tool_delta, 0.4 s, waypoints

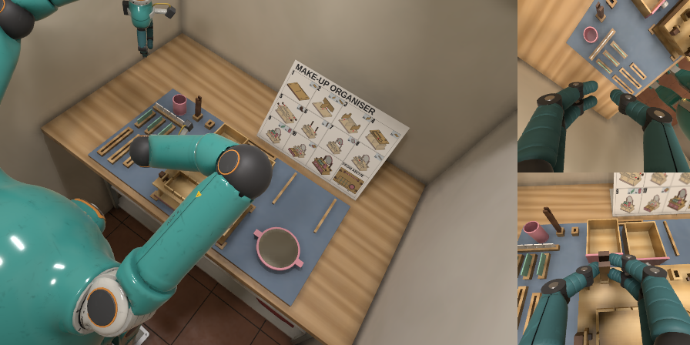R -31 834 591, 43 68 59, 82 -3 -57, 6, tips 0 -11 145, 12 12 146, -12 12 147. L -195 695 810, -1 100 0, 8 0 -100, 16, tips 0 17 145, 12 -16 146, -12 -16 146. Base. Camera 1020, 15 84 53, 98 -17 0

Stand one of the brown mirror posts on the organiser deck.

R498500502500500500494t500520490i500484494m500482491 L500500500500500500501t500499500i500500500m500500500
